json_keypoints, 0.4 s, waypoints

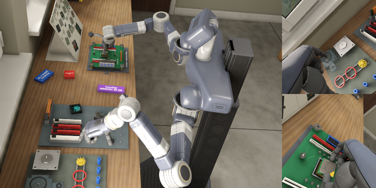R 528 -483 49, 2 2 -100, 12 -99 -2, 18, tips 17 24 107, 17 68 108, 6 45 63, -10 43 56, -22 42 51. L 431 395 251, 1 1 -100, -100 0 -1, 72, tips 15 13 123, 15 -106 123, 6 -43 74, -10 -40 66, -21 -39 59. Base. Camera 298 1274 1293, -1 -75 -66, -99 -8 11
{"right": {"points": [524.8, -485.6, 169.1, 525.4, -464.4, 49.5, 529.8, -501.9, 48.9], "thumb": [16.7, 23.8, 106.9], "index": [17.1, 68.2, 107.8], "middle": [6.3, 44.9, 62.6], "ring": [-10.0, 43.2, 55.7], "little": [-21.7, 41.5, 51.3]}, "left": {"points": [430.6, 394.6, 371.2, 385.3, 395.2, 251.0, 477.4, 395.4, 251.5], "thumb": [15.1, 12.6, 122.8], "index": [15.5, -105.6, 123.4], "middle": [6.2, -43.4, 74.0], "ring": [-9.7, -40.3, 65.6], "little": [-21.4, -38.8, 59.3]}, "base": [0.0, 0.0, 0.000]}

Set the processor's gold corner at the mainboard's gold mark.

{"right": {"points": [519.1, -489.5, 158.8, 525.3, -471.7, 39.8, 528.1, -494.3, 38.7], "thumb": [16.8, 26.2, 105.3], "index": [18.3, 62.7, 106.0], "middle": [6.3, 45.0, 62.5], "ring": [-10.1, 43.5, 55.5], "little": [-21.3, 41.5, 51.4]}, "left": {"points": [430.7, 394.3, 371.3, 385.2, 395.0, 251.0, 477.4, 395.2, 251.6], "thumb": [15.5, 12.4, 123.0], "index": [15.4, -106.1, 123.5], "middle": [6.3, -43.4, 74.1], "ring": [-9.7, -40.3, 65.7], "little": [-20.9, -38.9, 58.5]}, "base": [0.0, -0.2, 0.000]}
